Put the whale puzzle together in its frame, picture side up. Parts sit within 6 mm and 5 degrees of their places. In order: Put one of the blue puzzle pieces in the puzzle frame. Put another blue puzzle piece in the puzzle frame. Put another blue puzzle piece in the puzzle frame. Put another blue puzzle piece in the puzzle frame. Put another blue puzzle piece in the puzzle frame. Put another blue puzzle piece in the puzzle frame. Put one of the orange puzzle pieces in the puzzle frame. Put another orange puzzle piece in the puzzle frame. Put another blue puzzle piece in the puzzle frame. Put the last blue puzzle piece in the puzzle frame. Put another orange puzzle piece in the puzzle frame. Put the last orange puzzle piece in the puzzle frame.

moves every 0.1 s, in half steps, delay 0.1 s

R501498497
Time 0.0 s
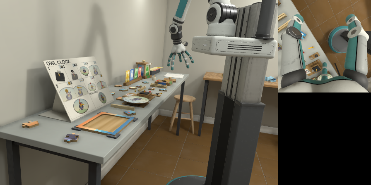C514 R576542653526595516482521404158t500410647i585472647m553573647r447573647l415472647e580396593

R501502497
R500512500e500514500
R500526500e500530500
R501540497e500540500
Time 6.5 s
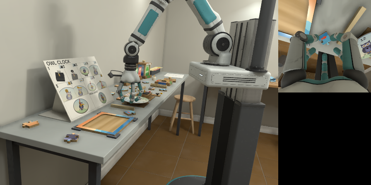C514 R491584530500600501580499560059t500463647i536489646m522530647r478530647l464489647e544434537

R501542497498502501500
R501526502
R502512504
hold
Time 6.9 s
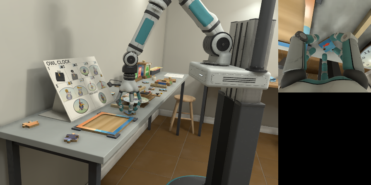C514 R491591529500600500581500559059t500463647i536489646m522530647r478530647l464489647e539438536

hold
hold
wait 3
R503496503
hold
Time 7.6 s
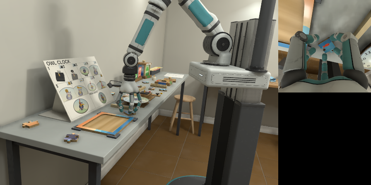C514 R491590529500600500581500559059t500463647i536489646m522530647r478530647l464489647e539438536

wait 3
R501498502
hold
hold
R506482504500502500500
R510468508
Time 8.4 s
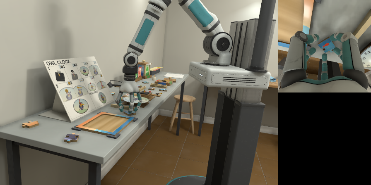C514 R492588530500600500581500558059t500463647i536489646m522530647r478530647l464489647e540437536

R515474513500502500500
R517492514500502500500
R511500510500502500500
R505502506
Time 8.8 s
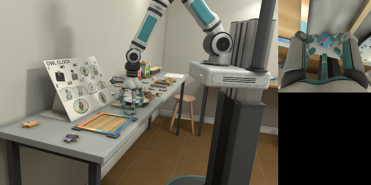C514 R494586532500600500582500557059t500463647i536489646m522530647r478530647l464489647e543434538

R503502503
hold
hold
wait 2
R501502502
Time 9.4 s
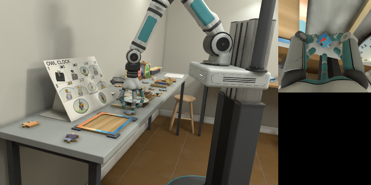C514 R494587532500600500582500557059t500463647i536489646m522530647r478530647l464489647e543435538

R501506502
R503508501
R503510501
R503510501
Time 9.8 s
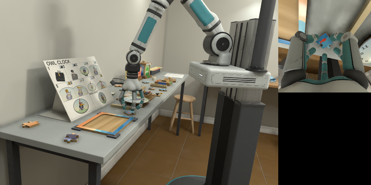C514 R494589532500600500582500557059t500463647i536489646m522530647r478530647l464489647e542436538

R501510502
R501510502
R501510502
R501510502
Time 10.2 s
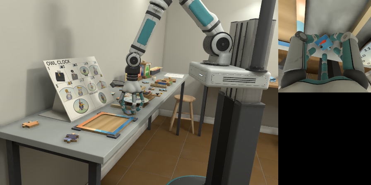C514 R494592532500600500582500557059t500463647i536489646m522530647r478530647l464489647e540437537

R503510501
R503508501
R501506502
R501506502
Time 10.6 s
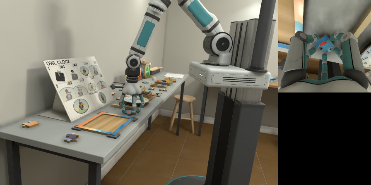C514 R494593532500600500582500557059t500463647i536489646m522530647r478530647l464489647e538439537

R501506502
R501506502
R503504503
R503504503
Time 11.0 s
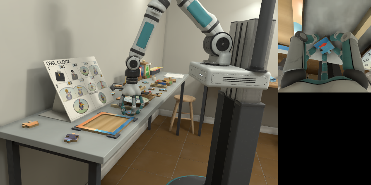C514 R494595532500600500582500557059t500463647i536489646m522530647r478530647l464489647e537440537

R503506501
R501508502
R501498502
hold
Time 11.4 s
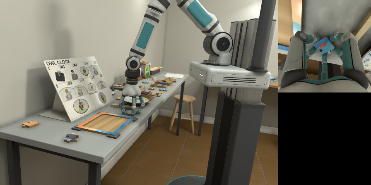C514 R494595532500600500582500557059t500463647i536489646m522530646r478530646l464489647e537440537

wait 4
Rt500502500i498500500m499498500r501498500l502500500
Rt500505500i496501500m497496500r503496500l505501500
Ri496501500
Rt500505500i496501500m497496500r503496500l505502500
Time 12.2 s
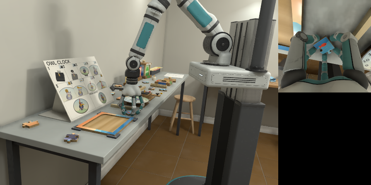C514 R494595532500600500582500557052t500466647i533489646m520528647r480528647l467489647e537440537

Rt500501500i496501500m497496500r503496500l505502500
Rt500500499i496501500m500500499r500500499l505502500
Ri499501500l501500500
Rt500505499i498501499m498497499r502497499l503501499
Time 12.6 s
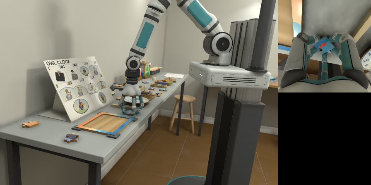C514 R494595532500600500582500557052t500466646i531490647m520527646r480528646l470490647e537440537

hold
Rt500504500i497500499
Rt500503499m498496499r502496499
hold
Ri497501499
R503494501
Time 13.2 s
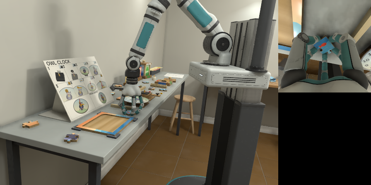C514 R494595532500600500582500557050t500467647i531490647m519527647r481527647l470490647e537440537

R503476501500496500500
R499452498499494503500
R495428489498492505500
R492414477500490509500
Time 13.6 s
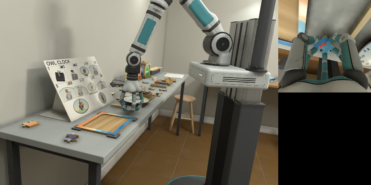C514 R493583530497600499579502561050t500467647i531490647m519527647r481527647l470490647e544434537

R485410461498490516500
R478420446496490520500
R475446435493490523500
R472472434492490526500
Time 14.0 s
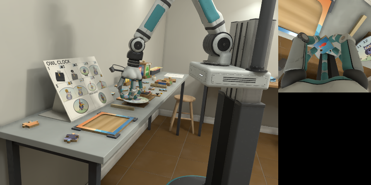C514 R489570519484599496574514566050t500467647i531490647m519527647r481527647l470490647e557425535

R476488441493490523500
R480492452494490520500
R486496465496492515500
R492496477496494511500m500497499r501496499l503501498
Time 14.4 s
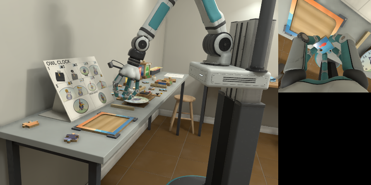C514 R483568507470595491565528571050t500467647i531490647m519527647r481527647l470490647e558425531

R495496489
hold
hold
hold
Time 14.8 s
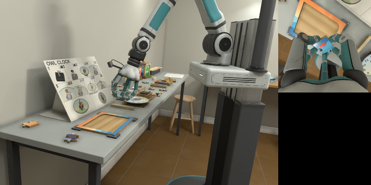C514 R483568506468594490564529571050t500467647i531490647m519527647r481527647l470491646e558425531

B505499500
B515497500
B527495500
B537494500
B541493500
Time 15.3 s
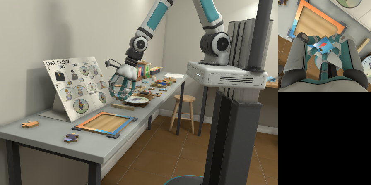C514 R473567508468594490564529571050t500467647i531490647m519527647r481527647l470491646e548425532

B539494499
Rr501497499l503500499 B531495499
B519497500
B507499500
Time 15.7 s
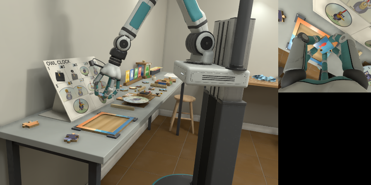C514 R459568510469594490565529571050t500467647i531490647m519527647r481527647l470491646e534425534

hold
hold
hold
hold
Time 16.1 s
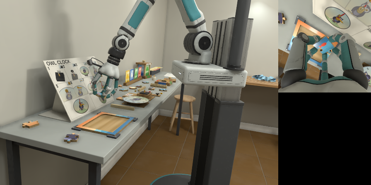C514 R459567510468594490564529571050t500467647i531490647m519527647r481527647l470490646e534425534

hold
hold
hold
R507498490503484503500
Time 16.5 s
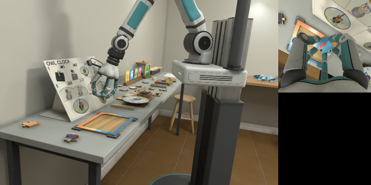C514 R458568510468594490564529571050t500467647i531490647m519527647r481527647l470490646e534425534

R513500476509468505500
R519500460513452505500
R523500450514442507500
R527500444514438507500
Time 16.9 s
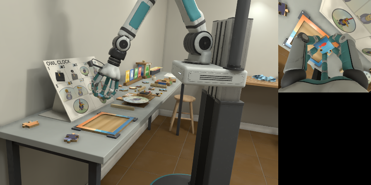C514 R462568501468594488536524590050t500467647i531490647m519527647r481527647l470490646e535425531

R530500440515438504500
R531498438516438502500
R528498437517438499500
R527508439517438494500
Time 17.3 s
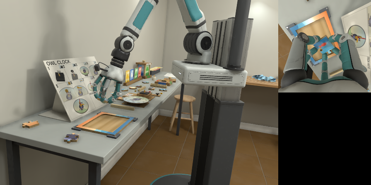C514 R467568490472595486496514599050t500467647i531490647m519527647r481527647l470490646e537426526

R526522442520438491500
R524536445520436486500
R520546452521436484500
R517552464520436482500
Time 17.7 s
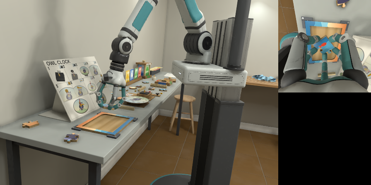C514 R473575477486599490452502587050t500467647i531490647m519527647r481527647l470490646e531432516

R513552475517436484500
R509546485512436488500
R505538491507436492500
R503526497503446497500
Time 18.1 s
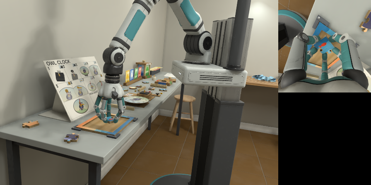C514 R475586472499600499416500555050t500467647i531490647m519527647r481527647l470490646e524442509

R502518499500458500500
R503512501498476501500
R503508501i496501498m499497499r500497499l502500500
R501504502
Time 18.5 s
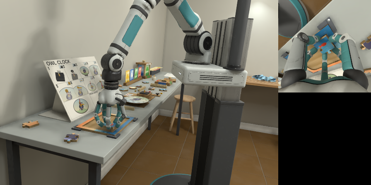C514 R475590471500600500405500531050t500467647i531490647m519526647r481527647l470490646e522444507

hold
hold
hold
hold
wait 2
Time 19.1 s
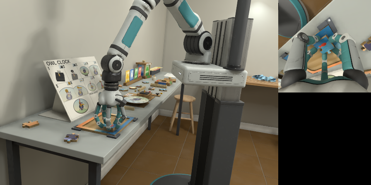C514 R475590471500600500405500532050t500467647i530490646m519526647r480527647l470490647e522444507

R497504503500502500500
R496508506
R498508505
R501504502
hold
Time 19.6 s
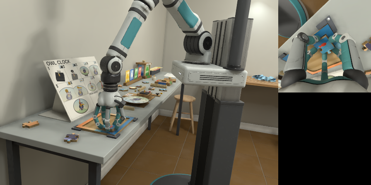C514 R474592472500600500405500533050t500467647i530490646m519526647r480527647l470490647e521446507

R503500501
R502500504
hold
Ri497500499r501497499l503500499
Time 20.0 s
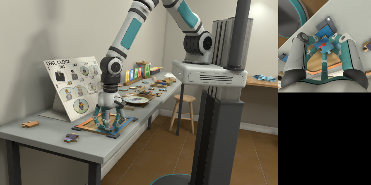C514 R474593472500600500405500532050t500467647i530490646m519526647r480527647l470490647e521446507

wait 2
Rt500502500i498500500m500499500r501499500l502500500
Rt500501500i500501500m499500500r500500501l499500500
Rt500499500i501500500m500501500r499500500
Rm501501500r499500500
Rt500498500i501499500r499501499l499499500
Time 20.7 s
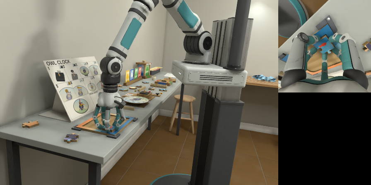C514 R474593472500600500405500533051t500466647i531490646m519528647r480527647l469490647e521446507

Ri501499500m502501500l498499500
Rt500496500i503499500m502502500r498503500l497499500
Ri502499500
hold
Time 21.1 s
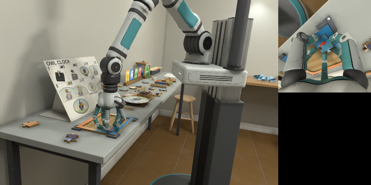C514 R474593472500600500405500532057t500463647i533489646m521529647r478529647l467489647e521446507

hold
Rt500501500
Rt500501500
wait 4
R502476504501504502500t500497500i503499500m502502500r499502500l497499500
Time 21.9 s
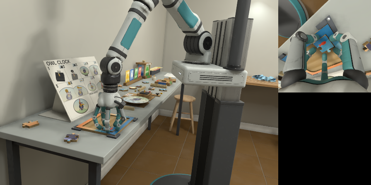C514 R474592472500600500406500533058t500463647i534489646m521530647r478530647l466489647e521446507

R501452508499506503500t500498500
R504428523496508506500i503499500l497499500
R503416540493508510500
R503418565490510516500
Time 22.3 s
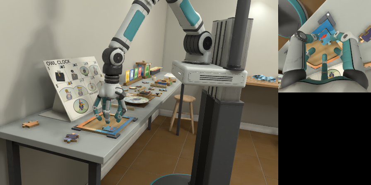C514 R474579476496600497407497538063t500461647i537488646m523532647r477532647l463488647e528435514

R504430586489510518500
R504454601489510520500
R501478609492510521500
R501492614495510518500
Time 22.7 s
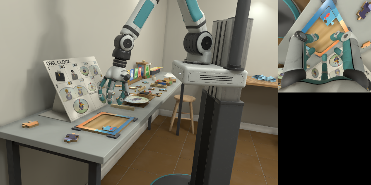C514 R474569497480598490412487545063t500461647i537488646m523532647r477532647l463488647e539424529

R503494613499510513500
R503496613503510507500
R502498611506510504500
R501500614507512501500
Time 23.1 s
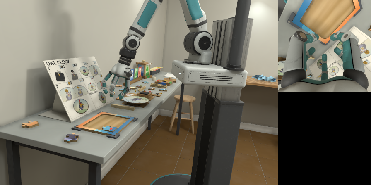C514 R474568523473596493417480552063t500461647i537488646m523532647r477532647l463488647e542421539

R501500614507512501500
R499498615507510501500
R499498615506510499500
R500500616506512499500
